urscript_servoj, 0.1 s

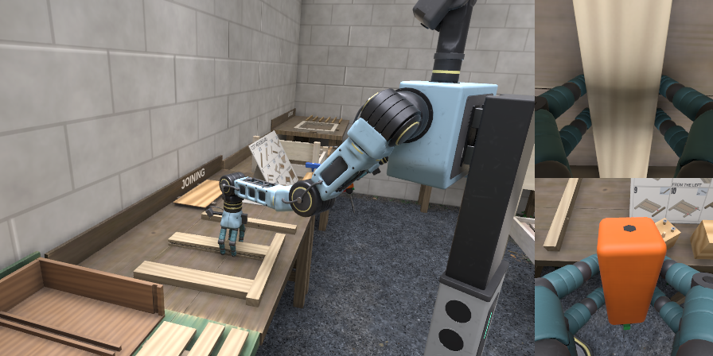R joints -32 34 16 128 60 -47 62, 438 -272 970, 71 41 -58, 50 -87 0, 34, tips 19 -22 128, 19 28 132, -19 28 132, -19 -22 129. L joints 31 2 -3 55 3 -87 120, 540 245 797, 0 1 -100, 49 -87 -1, 52, tips 19 33 130, 19 -35 131, -19 -35 131, -19 33 131. Torso joints 794. Base. Camera -235 938 1376, 64 -70 -31, -73 -68 4
servoj([-0.5525, 0.6004, 0.2706, 2.2330, 1.0468, -0.8148, 1.0891]) # right
rq_move(177) # right
set_thumb([0.019, -0.022, 0.128]) # right
set_index([0.019, 0.028, 0.132]) # right
set_middle([-0.019, 0.028, 0.132]) # right
set_ring([-0.019, -0.022, 0.129]) # right
servoj([0.5492, 0.0413, -0.0461, 0.9661, 0.0485, -1.5149, 2.0975]) # left
rq_move(137) # left
set_thumb([0.019, 0.033, 0.130]) # left
set_index([0.019, -0.035, 0.131]) # left
set_middle([-0.019, -0.035, 0.131]) # left
set_ring([-0.019, 0.033, 0.131]) # left
set_torso([0.794])
set_base([0.000, 0.000, 0.0000])

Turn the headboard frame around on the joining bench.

servoj([-0.5538, 0.6007, 0.2724, 2.2356, 1.0465, -0.8160, 1.0906]) # right
rq_move(210) # right
set_thumb([0.018, 0.014, 0.107]) # right
set_index([0.018, -0.029, 0.086]) # right
set_middle([-0.020, -0.029, 0.086]) # right
set_ring([-0.020, 0.029, 0.087]) # right
servoj([0.5418, 0.0417, -0.0437, 0.9796, 0.0545, -1.5237, 2.0911]) # left
rq_move(171) # left
set_thumb([0.019, -0.009, 0.110]) # left
set_index([0.019, 0.025, 0.091]) # left
set_middle([-0.019, 0.025, 0.091]) # left
set_ring([-0.019, -0.025, 0.091]) # left
